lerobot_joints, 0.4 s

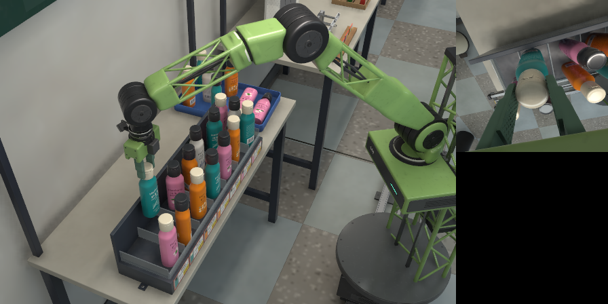R joints -10 44 66 0 69 45, 1007 176 315, 1 1 -100, -57 -82 -1, 39. Torso joints 610. Base. Camera 960 1293 1374, -13 -73 -67, -99 17 0
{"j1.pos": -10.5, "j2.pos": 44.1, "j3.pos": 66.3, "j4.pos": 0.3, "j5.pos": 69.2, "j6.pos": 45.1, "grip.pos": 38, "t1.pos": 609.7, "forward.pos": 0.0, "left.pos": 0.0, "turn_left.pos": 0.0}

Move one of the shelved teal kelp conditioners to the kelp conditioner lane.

{"j1.pos": -10.3, "j2.pos": 46.3, "j3.pos": 71.3, "j4.pos": 0.5, "j5.pos": 62.4, "j6.pos": 44.3, "grip.pos": 29, "t1.pos": 610.0, "forward.pos": 0.0, "left.pos": -0.1, "turn_left.pos": 0.0}
